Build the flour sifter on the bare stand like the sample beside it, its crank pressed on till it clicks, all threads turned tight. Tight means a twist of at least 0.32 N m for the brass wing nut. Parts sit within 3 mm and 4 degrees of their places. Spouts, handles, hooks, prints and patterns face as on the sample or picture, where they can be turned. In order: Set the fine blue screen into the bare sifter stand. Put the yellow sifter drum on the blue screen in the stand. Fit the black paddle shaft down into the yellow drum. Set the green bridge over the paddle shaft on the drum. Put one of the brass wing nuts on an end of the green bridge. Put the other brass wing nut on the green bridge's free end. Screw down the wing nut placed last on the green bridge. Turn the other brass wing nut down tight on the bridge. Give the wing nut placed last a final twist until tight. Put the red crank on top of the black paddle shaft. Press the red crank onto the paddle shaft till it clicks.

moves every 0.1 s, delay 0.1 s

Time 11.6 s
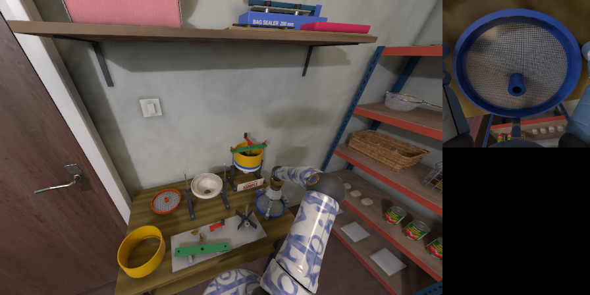C532 R570690393499600500543501590142t500401636i586549635m414549635e574581325

Rt500505504
Rt500505504i496498504m504498504
Rt500506504i498499502m505497504
Rt500502500m502499501
Rt500506502i492495504m507496503
Rt500511505i485491508m514492507
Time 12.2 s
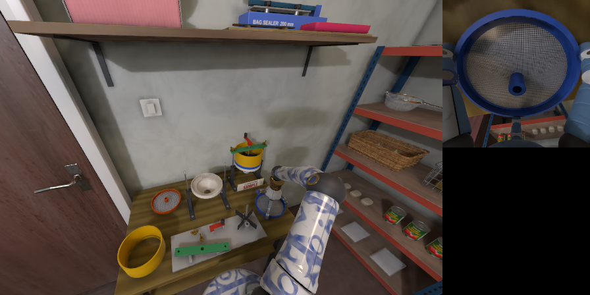C532 R570689393499600500543500590142t500407640i583548638m418547639e574581325

Rt500514506i480488509m519489508
Rt500514506m518490508
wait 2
R499488500499499500500
R498475500499498500500e500489492
R495461499500493500500e498481487
R490453497500489500500e495476485
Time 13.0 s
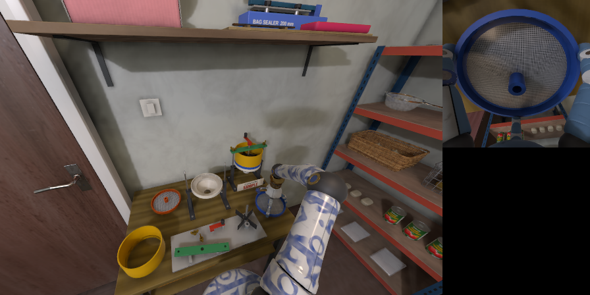C532 R569683393499600499541501591142t500408640i581547639m420546640e573576322

R481449496500485500500e491473484
R474452495500482500500e490475485
R469456494500480500500
R464460493500478500500
R460463492500478500500
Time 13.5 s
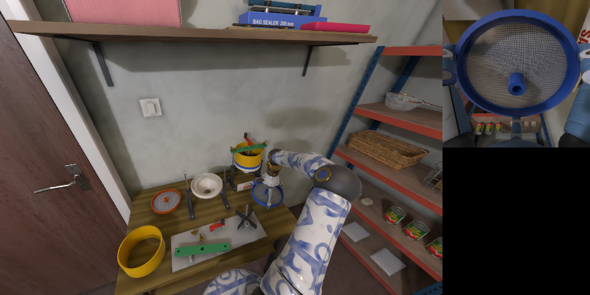C532 R557658390500600500511500599142t500408640i581547639m420546640e567563315

R457465492500479501500
R455468492500480501500e487486493
R454472491500482500500e486488495
R452475490499486500500e484489497
R450476490499490501500e482490499
